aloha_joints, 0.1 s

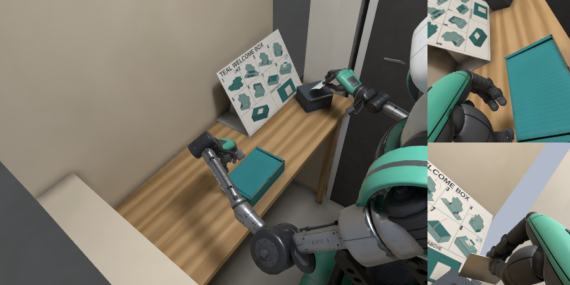R joints -31 2 31 121 6 2 12, 384 -472 163, 76 -36 -54, 50 -21 84, 0, tips 14 39 124, 24 48 125, 6 52 125, -10 42 56, -22 41 51. L joints 45 19 -35 77 66 -82 -51, 524 53 126, 0 0 -100, -15 99 0, 33, tips 15 -23 124, 24 -70 125, 7 -71 125, -10 -40 66, -21 -40 60. Torso joints 331. Base. Camera 108 590 910, 47 -54 -70, -82 -55 -13
[0.786, 0.323, -0.612, 1.349, 1.154, -1.423, -0.898, 0.34, 0.015, -0.023, 0.124, 0.024, -0.070, 0.125, 0.007, -0.071, 0.125, -0.010, -0.040, 0.066, -0.021, -0.040, 0.060, -0.545, 0.041, 0.541, 2.119, 0.101, 0.034, 0.202, 0.00, 0.014, 0.039, 0.124, 0.024, 0.048, 0.125, 0.006, 0.052, 0.125, -0.010, 0.042, 0.056, -0.022, 0.041, 0.051, 0.331, 0.000, 0.000, 0.000]

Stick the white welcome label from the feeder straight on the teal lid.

[0.786, 0.323, -0.613, 1.349, 1.153, -1.423, -0.898, 0.34, 0.015, -0.023, 0.124, 0.024, -0.071, 0.126, 0.007, -0.070, 0.125, -0.010, -0.040, 0.066, -0.021, -0.040, 0.060, -0.544, 0.043, 0.542, 2.119, 0.101, 0.033, 0.202, 0.00, 0.016, 0.052, 0.119, 0.023, 0.045, 0.123, 0.006, 0.047, 0.123, -0.010, 0.041, 0.057, -0.021, 0.041, 0.052, 0.330, 0.000, 0.000, 0.000]
